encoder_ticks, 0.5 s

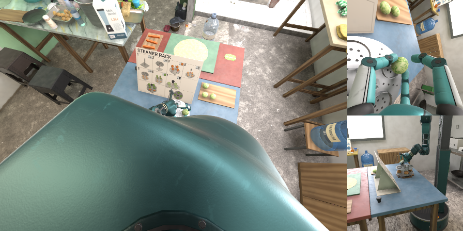R joints -69 -8 123 -42 -91 148, 332 136 141, 58 -62 -53, -45 -79 42, 38, tips 0 -28 152, 21 12 150, -26 15 152. Torso joints 725. Base. Head 37 70. Camera 73 33 793, 28 21 -94, 61 -80 0
1264,1954,3445,1567,1018,3730,38,0,-28,152,21,12,150,-26,15,152,725,0,0,2048,2472,2842

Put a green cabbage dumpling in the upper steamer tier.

1248,1963,3428,1555,1002,3755,23,0,-25,151,21,12,150,-21,12,151,725,0,0,2048,2472,2842
